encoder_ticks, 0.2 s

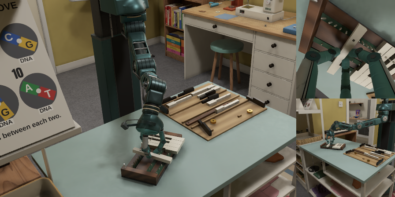R joints 29 71 34 -23 -67 -145, 646 -366 56, 5 -5 -100, -47 88 -7, 18, tips 0 -22 153, 13 8 152, -12 7 152. Torso joints 467. Base. Camera 1478 -985 836, -71 53 -47, 62 78 -6
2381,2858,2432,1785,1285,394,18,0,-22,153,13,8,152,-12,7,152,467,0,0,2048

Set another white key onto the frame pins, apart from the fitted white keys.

2381,2856,2430,1784,1289,396,3,0,-16,150,13,4,151,-10,3,151,467,0,0,2048
